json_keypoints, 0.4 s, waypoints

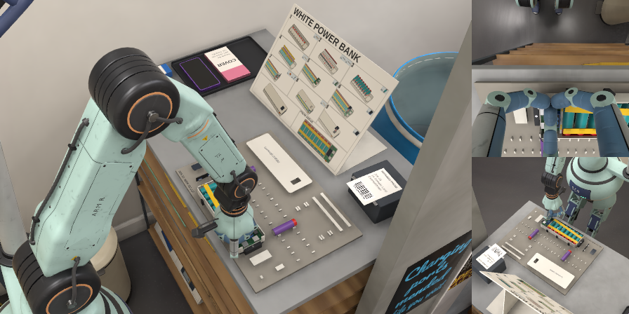R 343 37 34, 0 0 -100, 47 88 0, 3, tips 0 -9 132, 9 5 132, -9 5 132. Base. Camera 40 -531 1062, 32 59 -74, 88 -48 0
{"arm": {"points": [342.9, 36.8, 154.3, 337.6, 26.6, 34.3, 348.6, 47.0, 34.3], "thumb": [0.0, -9.0, 131.8], "index": [8.5, 4.9, 131.8], "middle": [-8.5, 5.1, 132.4]}, "base": [0.0, 0.0, 0.000]}

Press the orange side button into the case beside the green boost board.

{"arm": {"points": [343.0, 36.7, 153.1, 336.9, 25.4, 33.1, 349.1, 48.1, 33.1], "thumb": [0.0, -11.0, 131.9], "index": [10.5, 5.9, 131.9], "middle": [-10.5, 6.1, 132.4]}, "base": [-0.2, -0.1, 0.000]}
